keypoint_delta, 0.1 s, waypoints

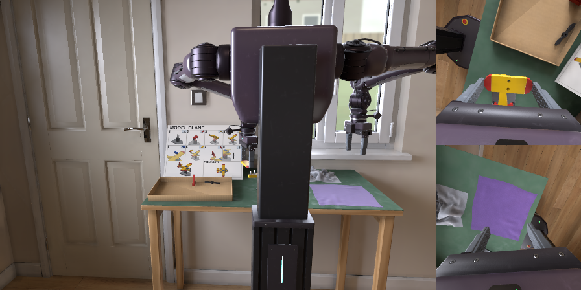R 579 301 1243, 0 100 -1, 27 0 -96, 76. L 126 360 1290, 0 100 0, -23 0 97, 97. Base. Camera 514, 0 21 98, 100 1 0

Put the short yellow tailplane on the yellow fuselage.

R500500499498499506501501498 L518505496501500489503499510 B501500500
